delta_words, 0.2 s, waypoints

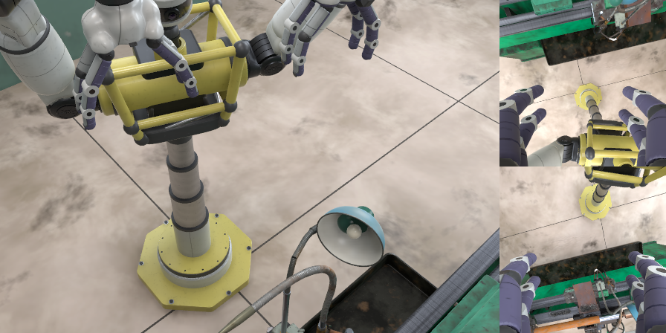R -246 696 872, 0 100 0, 89 0 46, 202, tips 29 -117 235, 29 116 235, -29 116 235, -29 -116 235. L 194 719 1068, -5 100 -9, -89 -8 -45, 177, tips 29 102 235, 29 -101 235, -29 -101 235, -29 101 235. Camera 2230, 0 73 69, 100 0 0

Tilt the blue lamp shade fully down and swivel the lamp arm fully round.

R right 1 tipaway 0 L right 12 down 25 near 42 tipnear 6 tipleft 4 close 14t500495500i500511500m500511500r500489500
